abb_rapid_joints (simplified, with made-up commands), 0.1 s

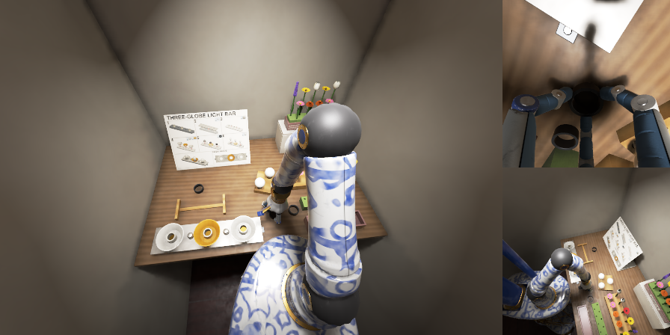R joints -21 32 0 137 -2 11 7, 349 112 25, 0 0 -100, 96 27 0, 43, tips 0 -30 146, 26 15 146, -26 15 146. Torso joints 578. Base. Camera 15 164 777, 61 11 -79, 17 -98 0
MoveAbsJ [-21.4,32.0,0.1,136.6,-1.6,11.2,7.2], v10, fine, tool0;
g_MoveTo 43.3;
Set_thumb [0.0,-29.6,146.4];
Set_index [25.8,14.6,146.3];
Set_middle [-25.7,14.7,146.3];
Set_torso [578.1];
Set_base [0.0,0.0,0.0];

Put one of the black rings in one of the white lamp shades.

MoveAbsJ [-22.9,27.8,0.0,137.4,-1.1,14.5,8.3], v200, fine, tool0;
g_MoveTo 28.5;
Set_thumb [0.0,-18.7,142.9];
Set_index [11.7,6.7,140.8];
Set_middle [-11.7,6.7,140.8];
Set_base [0.0,-0.1,0.0];
